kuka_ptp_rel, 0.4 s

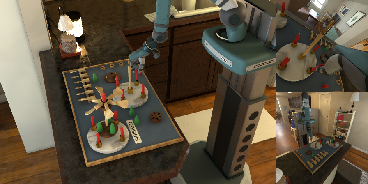R joints 31 41 135 -33 0, 431 -209 1040, 0 0 -100, 85 -52 0, 1, tips 15 35 124, 16 56 126, 7 45 63. Torso joints 885. Base. Camera 955 994 2008, -31 -70 -65, -91 41 -1

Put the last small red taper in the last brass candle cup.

PTP_REL {A1 -0.39, A2 0.73, A3 -0.98, A4 1.00, A5 -0.56}
GRIP(0.0)
SET_thumb({thumb_x 1.8, thumb_y 9.3, thumb_z -4.5})
SET_index({index_x 2.0, index_y -7.2, index_z -5.0})
